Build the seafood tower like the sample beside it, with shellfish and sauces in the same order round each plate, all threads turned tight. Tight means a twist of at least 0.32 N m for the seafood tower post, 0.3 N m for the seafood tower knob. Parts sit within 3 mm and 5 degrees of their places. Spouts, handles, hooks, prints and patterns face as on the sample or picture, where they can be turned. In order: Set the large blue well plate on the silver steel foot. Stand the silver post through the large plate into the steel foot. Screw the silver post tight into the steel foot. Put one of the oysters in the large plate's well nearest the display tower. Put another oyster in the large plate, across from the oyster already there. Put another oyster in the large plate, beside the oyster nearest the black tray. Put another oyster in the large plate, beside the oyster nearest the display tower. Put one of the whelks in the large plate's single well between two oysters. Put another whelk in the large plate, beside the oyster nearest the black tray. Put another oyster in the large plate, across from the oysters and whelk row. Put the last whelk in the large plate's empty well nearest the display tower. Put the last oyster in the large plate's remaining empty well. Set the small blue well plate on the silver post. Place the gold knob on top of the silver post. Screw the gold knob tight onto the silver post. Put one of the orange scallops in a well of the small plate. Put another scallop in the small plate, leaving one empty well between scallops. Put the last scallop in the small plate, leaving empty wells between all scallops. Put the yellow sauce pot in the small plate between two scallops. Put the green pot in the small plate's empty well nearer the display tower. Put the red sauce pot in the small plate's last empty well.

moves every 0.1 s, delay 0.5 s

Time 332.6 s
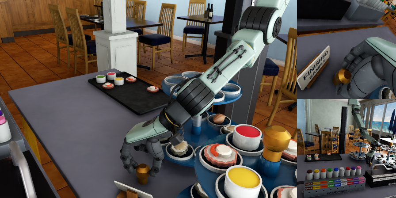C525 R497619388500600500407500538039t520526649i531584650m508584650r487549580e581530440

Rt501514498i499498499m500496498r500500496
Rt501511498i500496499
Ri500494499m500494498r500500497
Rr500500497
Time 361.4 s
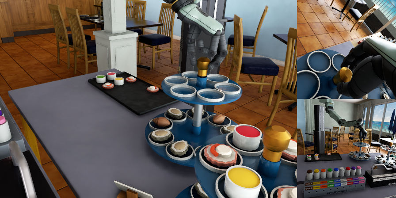C525 R542555433500600500590500456035t518528649i531582651m508581650r486548579e549505518

R500500500499538500500i496478493r500500497
R501500499500538500500r500500497
R500500499500539500500r500501497
R500500499500539501500
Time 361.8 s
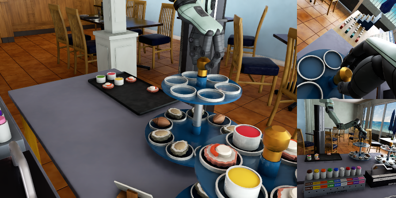C525 R542555433500600500569500427031t518530648i532580650m508581649r486548578e553521526

R500500499500538501500m499483493r500501497
R500500499500538501500
R500500499500539501500r500501497
R499500499500539500500
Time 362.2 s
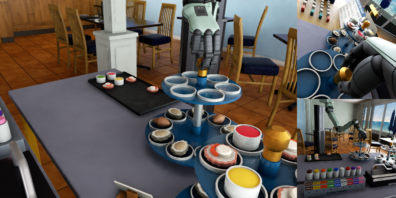C525 R542555433501600500509500400030t518531649i531580650m508580649r486548573e562533534

R499500499500538500500
R499500499501539501500t506539485r500502499
R499500499501539501500
R499500499501539501500
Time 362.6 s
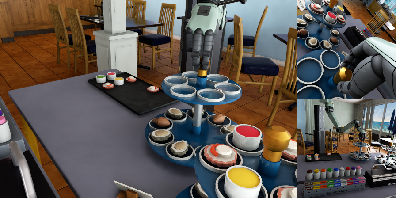C525 R542555433500600500452500412030t518531649i531580650m508580649r486550570e571537536

R499500499501538500500
R499500499501535500500
R499500500501532500500
R499500500501528500500
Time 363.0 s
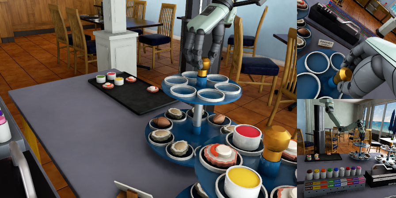C525 R542555433501600499414500449030t518531649i531580650m507580649r486551568e578534530

R498500500501522500500
R498500500501513500500
hold
hold
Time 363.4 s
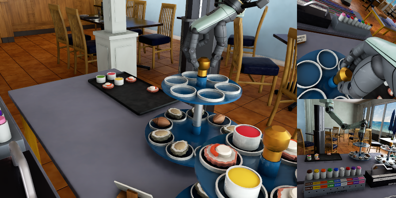C525 R542556433500600499400500509030t517531648i531580650m507580649r486552567e581522519

R499500500500500500500
hold
hold
hold
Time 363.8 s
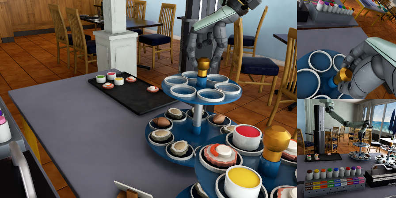C525 R542556433499600499407500536030t517531648i531580650m507580649r486552567e581510512

R499500500501499499500t507535488i497480494m500485494
R498500500502497499500t503517496i499491498m500493498
R498500500502496500500t499500500i500500499m500499500
R498500500501495500500t499500500i500501500m500501500
R499500500500493499500t500500499
R499500500500490499500t500501499i500501500m500501499
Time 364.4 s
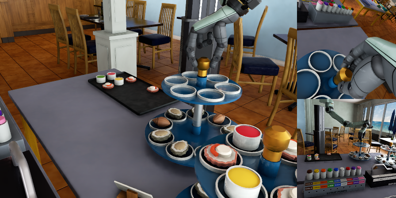C525 R542556433499600498407500536030t517531648i531580650m507580649r486552567e581511512

R500500500501482500500t500500499i500502500m500502500
R500500500501473500500t500497500i500506500m500507500r500499502
R500500501501467500500t501496500i500506500m501508501r500498506
R500501502500462500500t502497500m501506500
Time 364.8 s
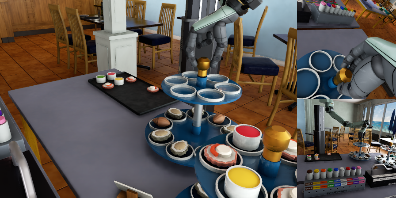C525 R542555433499600499405500532034t517528649i531581650m507580650r486552567e581512512

R500501501500460500500t502499500m501501500r500499506
R500501500500460500500t501501500m500499500r500499506
R500500500500461500500r500499505
R500501500500461499500r500499504
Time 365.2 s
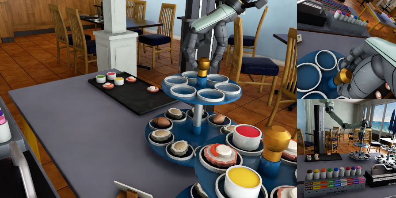C525 R541555433500600500400500505038t518526648i531584650m507583649r486552568e581521518

R500501500500461499500
R500500500499462499500
R500500500499462499500
R500500500500462499500
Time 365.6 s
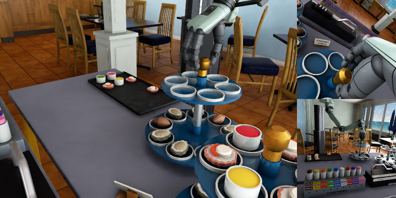C525 R541555433499600500411500454046t519523648i531588650m508589649r486550575e578533530

R500500500500462499500
R500500499500462499500
R500501500501462499500
R500500500501461499500
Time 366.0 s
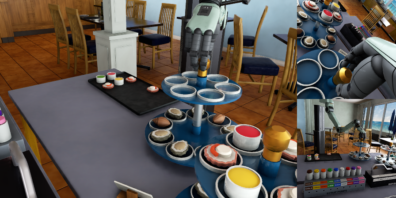C525 R541555433499600500459500409044t519524648i531588650m508588650r486549579e571537536

R501500500501460499500
R500500500501464499500
R500499501501470498500
R501499501500473499500
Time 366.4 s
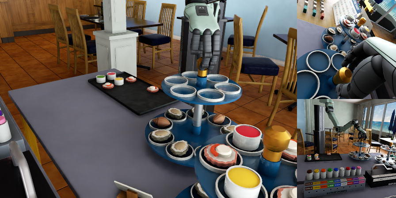C525 R541555433499600499517500401044t519524648i531588650m508588650r486549580e562533535

R501499501500474500500
R500499500501477500500
R500499499500481500500
R500500500500485500500
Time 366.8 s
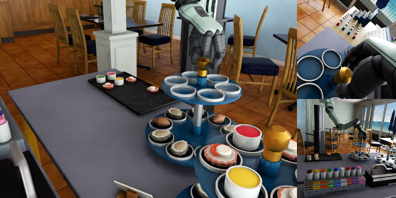C525 R541556433499600500568501427044t519524648i531588650m508588650r486549580e554521526

R500500501500492500500
hold
hold
hold
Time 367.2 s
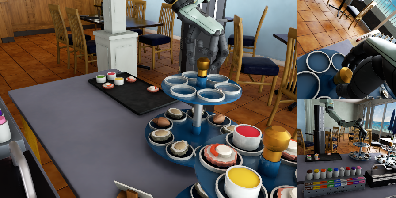C525 R542556433499600500591500459044t519524648i531588650m508588650r486549580e549506518

R500500500501502500500t500502500i500496499m500498500
R500500499501503500500t500504500i500494499m500495500
R500500499500505500500i500494500
R500499500499507500500t500504500m500495500
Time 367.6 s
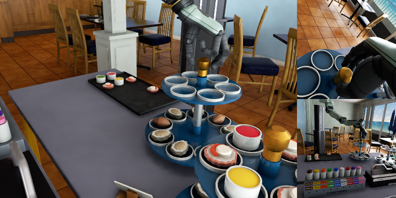C525 R542556433500600499596500473044t519524648i531588650m508588650r486549580e548497514

R500499501500513500500t500503500i500501500m500495500
R500500501500519500500t500499500m500495500
R500500500500523500500t501506499i499495499m500497499
R500501500500526500500t503521495i498487497m500491496r500500497
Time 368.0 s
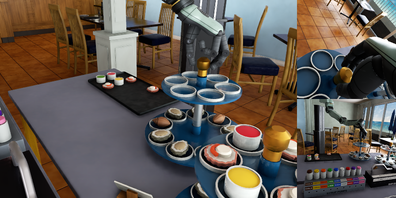C525 R542556433500600500595500470040t520526648i531584650m508586650r486549580e548498514

R500501500500529500500t504535489i498481495m499485493
R500500500499533500500t505538487i498481495m499483493r500500496
R500500500499537500500i497480494m499483493r500500497
R500500500500538500500r500500497
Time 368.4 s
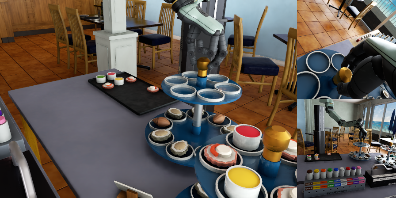C525 R542555433500600500588500452035t519528649i531583650m508581650r486549580e550509520

R500500499500538500500m499482493r500500497
R500500499500539500500r500501497
R500500499500539501500
R500501499500538501500t505537486m500483493r500501497
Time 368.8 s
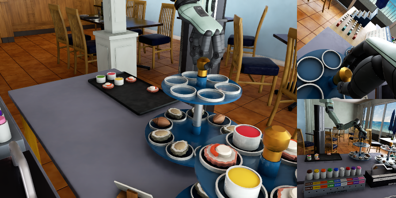C525 R542555433500600500558500418030t519530648i532580650m508580649r486549576e555524529

R500501499500538501500
R500500499500539500500r500501497
R500501499500539500500
R500501499501538501500
